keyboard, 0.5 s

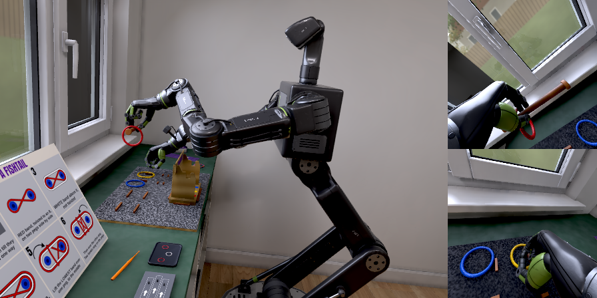R -263 467 1403, -25 91 -34, -81 0 59, 0, tips 18 39 106, 20 51 108, 7 43 71, -10 41 64, -21 39 58. L -294 253 1222, -35 94 0, 93 35 -9, 9, tips 15 -34 125, 23 -58 125, 6 -58 125, -10 -43 56, -22 -42 51. Base. Camera 515, 2 24 97, 99 -10 0

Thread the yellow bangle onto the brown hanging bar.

R> d10 r1 w25 q12 z11 thumb -1 -12 2 index -2 16 1 middle 0 0 2 ring 0 0 2 little 0 0 2 L> x9
